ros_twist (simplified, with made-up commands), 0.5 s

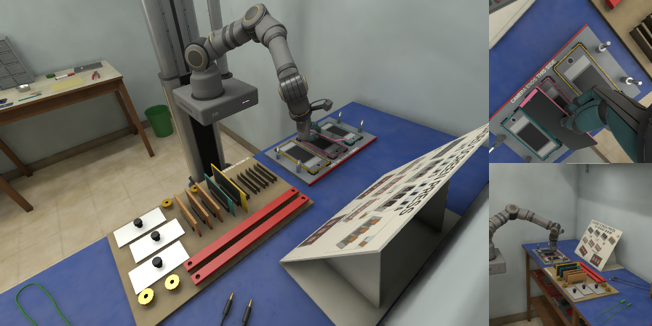R 552 129 854, 0 88 -47, -1 -47 -88, 0, tips 12 34 104, 20 44 106, 5 45 105. Base. Camera 945 -419 1288, -64 41 -64, 60 80 -9

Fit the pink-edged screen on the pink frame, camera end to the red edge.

twist: {linear: {x: 0.001, y: 0.001, z: -0.009}, angular: {x: -0.02, y: 0.02, z: -0.01}}
gripper: {position: 0.001}
thumb: {thumb_x: 0.000, thumb_y: 0.000, thumb_z: 0.000}
index: {index_x: 0.000, index_y: 0.000, index_z: 0.000}
middle: {middle_x: 0.000, middle_y: 0.000, middle_z: 0.000}
cmd_vel: {linear: {x: 0.000, y: 0.000}, angular: {z: 0.000}}
